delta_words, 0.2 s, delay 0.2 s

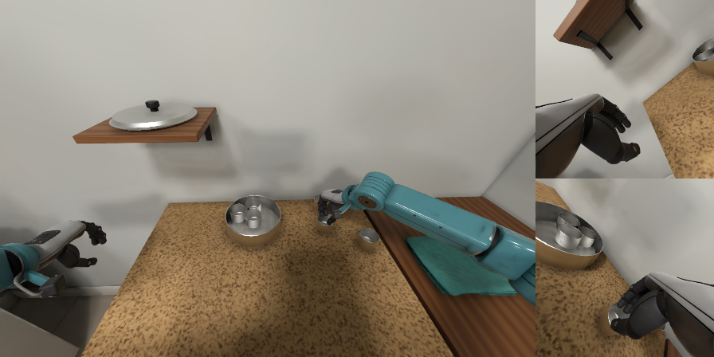R 194 462 431, -1 100 2, -29 -3 96, 21, tips 15 29 125, 22 65 126, 4 65 125. L -406 393 262, -5 95 30, 17 30 -94, 31, tips 15 -24 124, 21 -70 126, 4 -70 125. Base. Head -3 35. Camera 1325, 0 58 82, 100 0 0

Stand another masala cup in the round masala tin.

R right 17 down 16 near 1 tipaway 0 close 1t500500500i500500500m500501500 L right 0 close 1i500501500m500501500 E500500
